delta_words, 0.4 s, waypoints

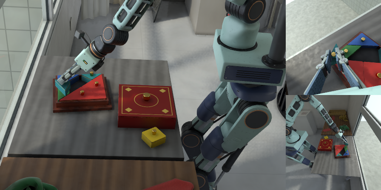R -229 812 1283, -64 75 18, 28 0 96, 13. Camera 943, 4 56 83, 100 -7 0

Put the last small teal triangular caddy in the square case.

R right 27 down 5 away 77 tipaway 1 cw 26 close 13
